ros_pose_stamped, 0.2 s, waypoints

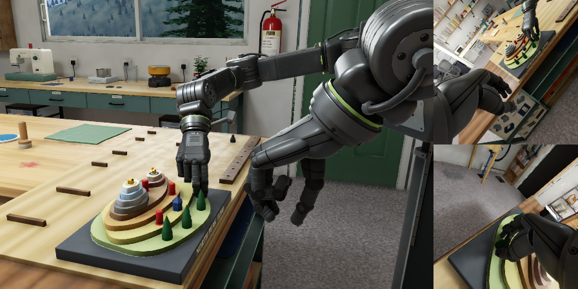R 536 -7 64, -2 3 -100, 26 97 3, 23, tips 12 21 105, 20 56 106, 5 56 105, -8 34 52, -18 34 47. L 510 330 183, 0 0 -100, -72 70 0, 15, tips 13 -25 105, 20 -54 105, 6 -53 106, -8 -34 56, -18 -33 50. Base. Camera 663 649 366, -22 -93 -30, -97 23 1
right_pose: {position: {x: 0.5357, y: -0.0071, z: 0.0637}, orientation: {x: -0.129, y: -0.991, z: -0.015, w: 0.014}}
right_gripper: {position: 0.0226}
right_thumb: {thumb_x: 0.0124, thumb_y: 0.0209, thumb_z: 0.1048}
right_index: {index_x: 0.0197, index_y: 0.0561, index_z: 0.1061}
right_middle: {middle_x: 0.0049, middle_y: 0.0560, middle_z: 0.1054}
right_ring: {ring_x: -0.0082, ring_y: 0.0344, ring_z: 0.0521}
right_little: {little_x: -0.0181, little_y: 0.0336, little_z: 0.0468}
left_pose: {position: {x: 0.5104, y: 0.3299, z: 0.1831}, orientation: {x: 0.390, y: -0.921, z: -0.001, w: 0.001}}
left_gripper: {position: 0.0153}
left_thumb: {thumb_x: 0.0130, thumb_y: -0.0254, thumb_z: 0.1046}
left_index: {index_x: 0.0200, index_y: -0.0536, index_z: 0.1055}
left_middle: {middle_x: 0.0056, middle_y: -0.0530, middle_z: 0.1056}
left_ring: {ring_x: -0.0080, ring_y: -0.0336, ring_z: 0.0556}
left_little: {little_x: -0.0183, little_y: -0.0327, little_z: 0.0499}
base: {forward: 0.0000, left: 0.0000, turn_left: 0.000}

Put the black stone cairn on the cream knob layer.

right_pose: {position: {x: 0.5350, y: -0.0070, z: 0.0910}, orientation: {x: -0.129, y: -0.991, z: -0.014, w: 0.013}}
right_gripper: {position: 0.0263}
right_thumb: {thumb_x: 0.0125, thumb_y: 0.0179, thumb_z: 0.1049}
right_index: {index_x: 0.0197, index_y: 0.0611, index_z: 0.1051}
right_middle: {middle_x: 0.0049, middle_y: 0.0610, middle_z: 0.1054}
right_ring: {ring_x: -0.0083, ring_y: 0.0335, ring_z: 0.0535}
right_little: {little_x: -0.0181, little_y: 0.0326, little_z: 0.0486}
left_pose: {position: {x: 0.5104, y: 0.3299, z: 0.1831}, orientation: {x: 0.390, y: -0.921, z: -0.001, w: 0.000}}
left_gripper: {position: 0.0152}
left_thumb: {thumb_x: 0.0130, thumb_y: -0.0253, thumb_z: 0.1048}
left_index: {index_x: 0.0195, index_y: -0.0530, index_z: 0.1054}
left_middle: {middle_x: 0.0055, middle_y: -0.0533, middle_z: 0.1057}
left_ring: {ring_x: -0.0080, ring_y: -0.0335, ring_z: 0.0555}
left_little: {little_x: -0.0181, little_y: -0.0332, little_z: 0.0495}
base: {forward: 0.0001, left: 0.0000, turn_left: 0.000}
